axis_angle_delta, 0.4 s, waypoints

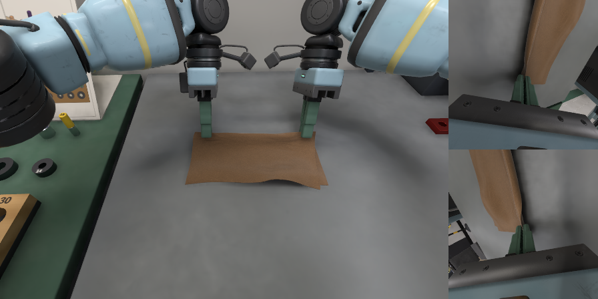R 539 -168 30, -49 5 -87, 87 1 -49, 2. L 538 36 32, -49 -1 -87, -87 0 49, 2. Base. Head 0 50. Camera 220 0 350, 64 0 -77, 0 -100 0

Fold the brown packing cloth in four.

right position: 0.1 0.0 -0.1; rotation: -0.78 0.63 0.01 0.5; gripper: 0.0
left position: 0.2 0.0 -0.2; rotation: 0.70 0.71 -0.07 0.2; gripper: 0.0
base: 0.0 0.0 0.0
